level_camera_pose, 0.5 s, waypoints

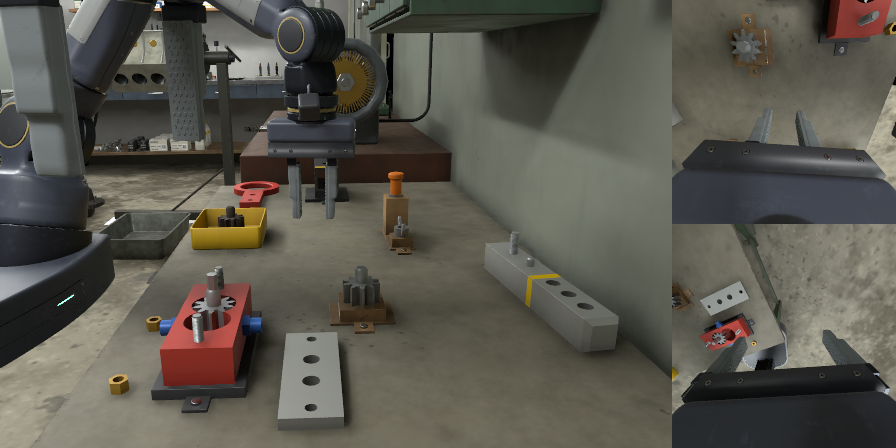R -114 40 316, 0 100 0, -26 0 -97, 110. L -33 197 737, 0 100 0, -100 0 8, 34. Camera 313, 0 28 96, 100 1 0
R472510329500600500474500403110 L492549434500600500400500508034

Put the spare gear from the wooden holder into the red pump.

L507553412500600500401500512034
